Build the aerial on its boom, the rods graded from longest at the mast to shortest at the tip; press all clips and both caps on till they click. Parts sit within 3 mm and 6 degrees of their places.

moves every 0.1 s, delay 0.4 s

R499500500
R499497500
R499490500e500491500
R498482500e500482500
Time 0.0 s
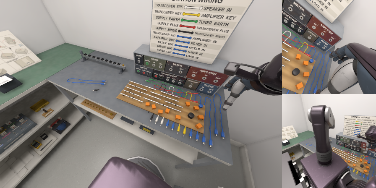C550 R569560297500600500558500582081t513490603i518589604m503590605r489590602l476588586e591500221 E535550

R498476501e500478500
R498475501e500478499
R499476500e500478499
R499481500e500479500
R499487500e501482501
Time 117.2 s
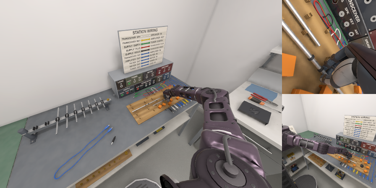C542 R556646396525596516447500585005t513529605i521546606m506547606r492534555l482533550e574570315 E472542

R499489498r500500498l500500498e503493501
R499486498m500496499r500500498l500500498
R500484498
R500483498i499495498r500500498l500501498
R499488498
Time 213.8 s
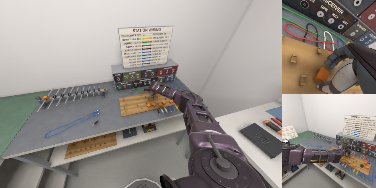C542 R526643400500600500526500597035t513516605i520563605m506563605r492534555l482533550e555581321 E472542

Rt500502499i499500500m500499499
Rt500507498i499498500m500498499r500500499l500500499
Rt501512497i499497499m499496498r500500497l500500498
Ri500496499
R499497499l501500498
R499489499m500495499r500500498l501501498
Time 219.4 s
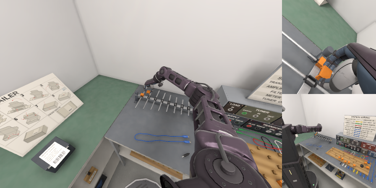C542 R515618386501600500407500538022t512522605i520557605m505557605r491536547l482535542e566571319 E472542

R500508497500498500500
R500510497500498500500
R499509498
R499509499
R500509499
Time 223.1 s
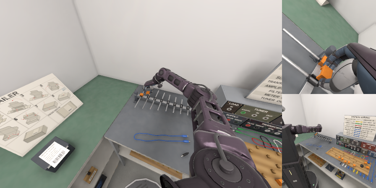C542 R514620386500600500407500536022t512522605i520557605m505557605r491536547l482535542e564573320 E472542

R499505499
hold
hold
hold
R499500499
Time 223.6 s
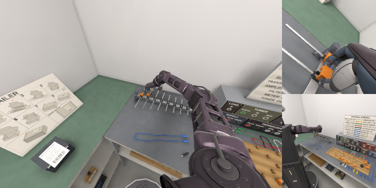C542 R514624385500600500407500537022t512522605i520557605m505557605r491536547l482535542e564574319 E472542

R500501499
R500503499
R500504499
R499505499
R499505499
R500505499
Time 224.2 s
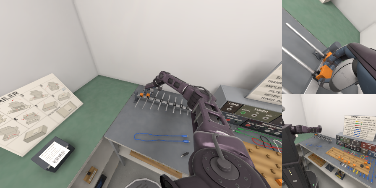C542 R514625385500600500407500537022t513522605i520557605m505557605r491536547l482535542e564575319 E472542

R500505499
R499504499
R499503499500500500500m500497500
hold
hold
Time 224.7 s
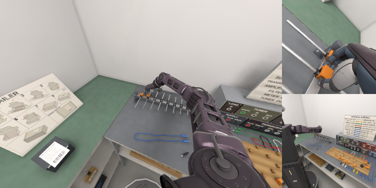C542 R514628386500600500407500537022t513522605i520556605m505556605r491536547l482535542e563576320 E472542

R499496499
R499490499
R499484499
R499481499
R500483498e503490502
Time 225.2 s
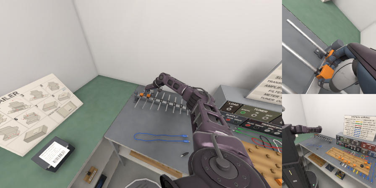C542 R514628386500600500407500537022t513521605i520556605m505556606r491536547l482535542e563576319 E472542

R500487498
hold
R499497499
hold
hold
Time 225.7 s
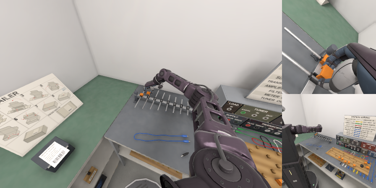C542 R514620385500600500407500537022t513522605i520556605m505556606r491536547l482535542e565573319 E472542

R500506499
R499513499500499500500
R499514499
R499511499
R500509499
R500508499
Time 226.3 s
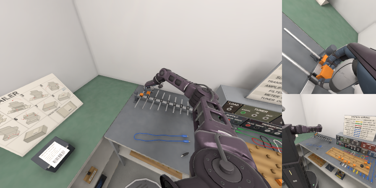C542 R514621385500600500407500537022t513522605i520556605m505556606r491536547l482535542e565572319 E472542

R499507498
R499506498
R500505499
R500504499
R499503499
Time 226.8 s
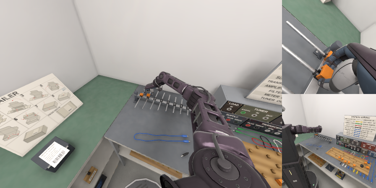C542 R514627386500600500407500536022t513522605i520556605m505556606r491536547l482535542e563575319 E472542

hold
hold
hold
Rt500505499i499498499m500498499
Rt501500500i500499500m500499500
